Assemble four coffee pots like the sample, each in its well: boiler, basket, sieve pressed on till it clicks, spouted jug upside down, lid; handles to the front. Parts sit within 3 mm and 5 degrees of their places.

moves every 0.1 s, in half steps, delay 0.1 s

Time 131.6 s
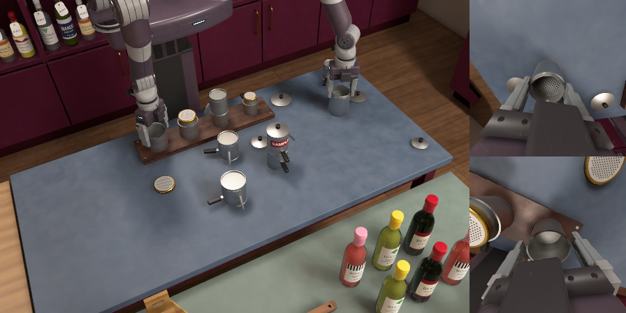C547 R420773536499600500450500413093e426648525 L580771575500600500400500499068e544657594

R491446496
R473446487 L497494501
R447458476 L497478501
R419468464 L485464499
R400468455 L462456497
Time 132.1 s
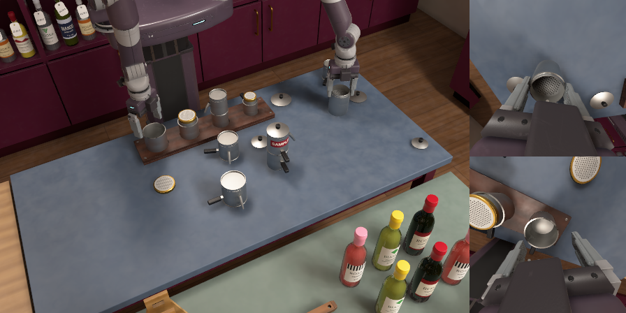C547 R414761534500600500450500413093e417635526 L579769575500600500400500499068e543655594

R390466447 L434454494
R385466447 L409454490
R402470456 L411464491501498503500
R434480472 L434476494
R460488482 L458484495
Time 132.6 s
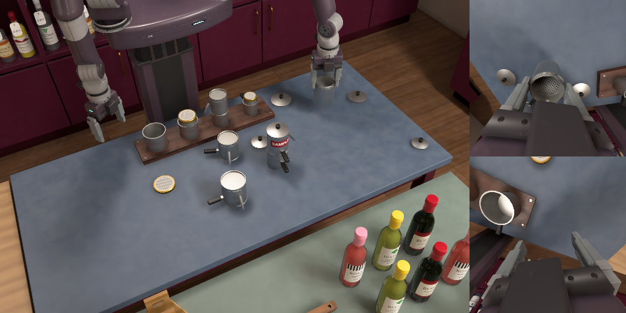C547 R387752521500600500450500413093e388625526 L562757573501600500400501498068e534639592

R468492484 L466488496
R466492483 L466488496
R463490484 L464486496
R465490485 L464488496
R467492486 L466488496
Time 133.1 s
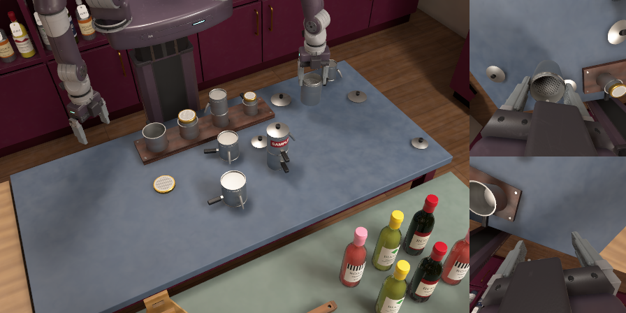C547 R378749516500600500450500413093e380623528 L552753572500600500400500498068e528633590

R467490486 L467488495
R467490486 L467488495
R466490488 L466488496500498500500
R467492486 L469488496
R467490486 L467488495
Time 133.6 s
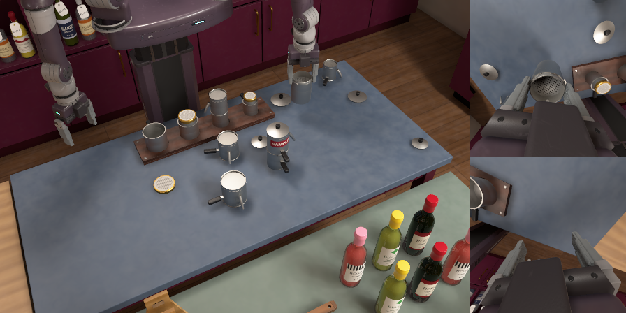C547 R370746513500600500450500413093e374621530 L544750571500600500400500498068e523629589

R460488482 L457484492
R438480472 L428470487
R423476466 L400460481499498502500
R430480470 L386454477
R452488480 L387454475
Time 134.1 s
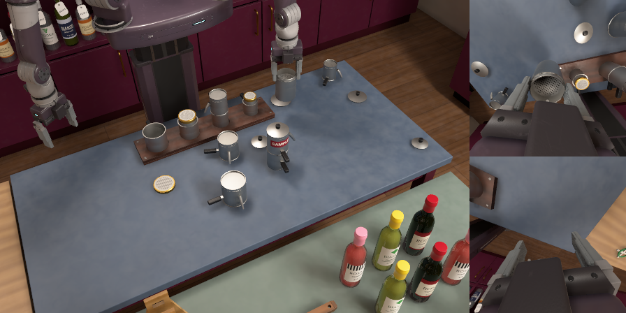C547 R355741506500600500450500413093e367620532 L527743568501600500400501497068e511621587

R478494491 L389456472499498502500
L390460470
L388464469500498504500
L385470467
L384480464
